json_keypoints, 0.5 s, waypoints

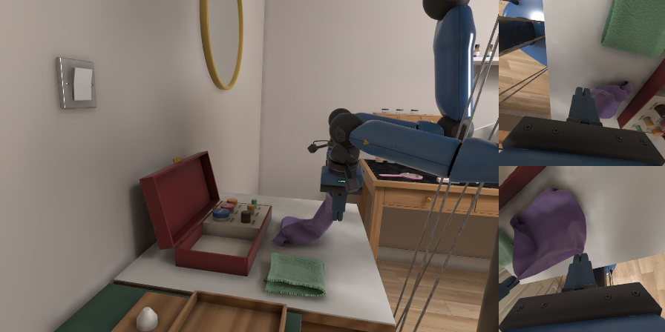R 333 -174 116, 1 23 -97, -25 -94 -23, 2. L 332 39 116, 0 -24 -97, 100 0 0, 2. Base. Camera 388 845 404, 21 -96 -21, -98 -22 3
{"right": {"points": [331.5, -201.7, 232.5, 335.9, -163.3, 118.3, 330.6, -183.8, 113.3]}, "left": {"points": [332.4, 67.4, 233.0, 343.2, 39.0, 116.4, 321.3, 38.9, 116.5]}, "base": [0.0, 0.0, 0.000]}

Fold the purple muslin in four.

{"right": {"points": [264.1, -189.8, 191.0, 265.4, -163.3, 73.5, 260.4, -182.5, 70.8]}, "left": {"points": [261.2, 54.7, 191.2, 271.2, 37.7, 72.4, 251.2, 37.6, 72.4]}, "base": [0.0, 0.1, 0.000]}
